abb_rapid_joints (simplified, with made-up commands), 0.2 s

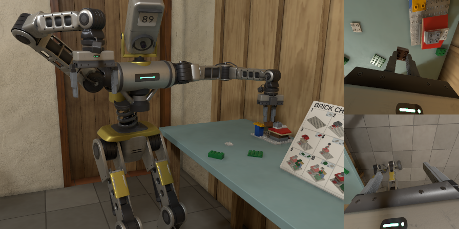R joints -13 129 31 103 -50 92 -151, 369 -321 344, 0 0 -100, 0 -100 0, 110. L joints 104 99 -102 97 -92 91 -31, 311 548 131, 1 0 -100, 48 88 0, 25. Torso joints 350. Base. Camera 1286 -647 497, -81 53 -23, 55 84 1
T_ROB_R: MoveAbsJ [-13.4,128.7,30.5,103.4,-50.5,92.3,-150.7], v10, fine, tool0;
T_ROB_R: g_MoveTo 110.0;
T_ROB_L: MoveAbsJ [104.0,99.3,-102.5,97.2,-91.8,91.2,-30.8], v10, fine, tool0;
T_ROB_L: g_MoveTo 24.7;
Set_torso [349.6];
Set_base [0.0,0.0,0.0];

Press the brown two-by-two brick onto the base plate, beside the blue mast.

T_ROB_L: MoveAbsJ [108.1,103.9,-102.2,93.4,-93.9,95.4,-33.8], v300, fine, tool0;
T_ROB_L: g_MoveTo 0.0;
